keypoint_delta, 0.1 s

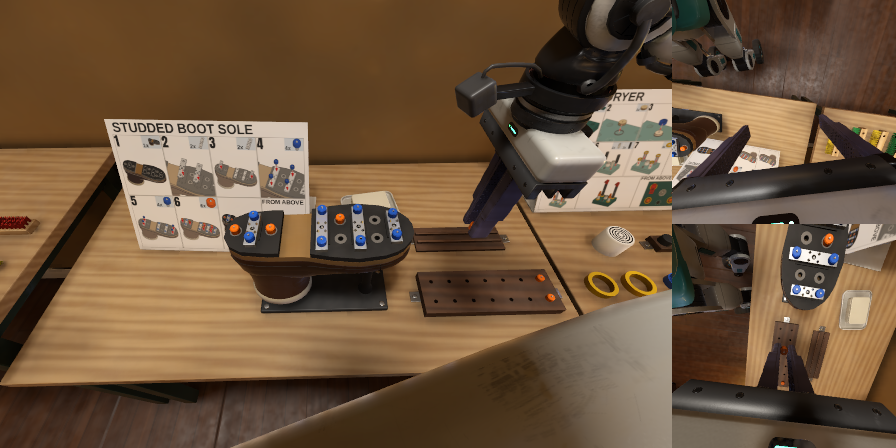R 201 312 246, 1 100 0, -3 0 100, 13. L -453 217 88, 0 100 0, -95 0 -31, 128. Base. Head -18 52. Camera 1306, 0 79 62, 100 0 0

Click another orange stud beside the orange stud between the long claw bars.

R448492501499499513499499487 L500500500500501500500501500 B500500500 E500500
